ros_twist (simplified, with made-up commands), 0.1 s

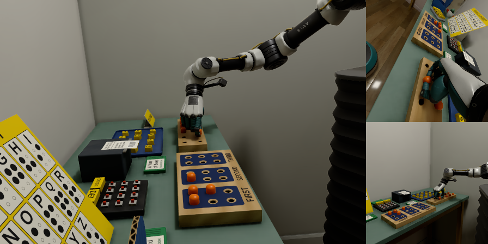R 399 -463 33, 0 0 -100, 66 76 0, 8, tips 18 30 106, 18 62 108, 7 44 70, -9 40 62, -21 39 57. Base. Camera 945 370 365, -49 -83 -27, -85 52 -6

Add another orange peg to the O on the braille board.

twist: {linear: {x: 0.033, y: 0.032, z: 0.108}, angular: {x: 0.00, y: 0.00, z: 0.00}}
gripper: {position: 0.000}
thumb: {thumb_x: 0.000, thumb_y: 0.000, thumb_z: 0.000}
index: {index_x: 0.000, index_y: 0.000, index_z: 0.000}
middle: {middle_x: 0.000, middle_y: 0.000, middle_z: -0.016}
ring: {ring_x: -0.009, ring_y: -0.001, ring_z: -0.015}
little: {little_x: 0.000, little_y: 0.000, little_z: 0.000}
cmd_vel: {linear: {x: 0.000, y: 0.000}, angular: {z: 0.00}}
